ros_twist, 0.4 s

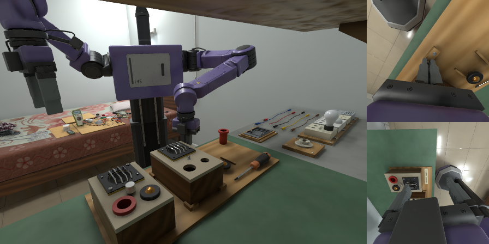R 542 -307 1097, 0 0 -100, -87 -50 0, 94. L 417 71 853, 0 0 -100, 68 74 0, 8. Camera 1036 -143 1184, -90 30 -32, 32 95 -4

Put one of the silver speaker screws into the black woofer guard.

right_twist: {linear: {x: 0.000, y: 0.000, z: 0.000}, angular: {x: 0.00, y: 0.00, z: 0.00}}
right_gripper: {position: 0.094}
left_twist: {linear: {x: 0.005, y: -0.003, z: 0.187}, angular: {x: 0.00, y: 0.00, z: 0.00}}
left_gripper: {position: 0.000}
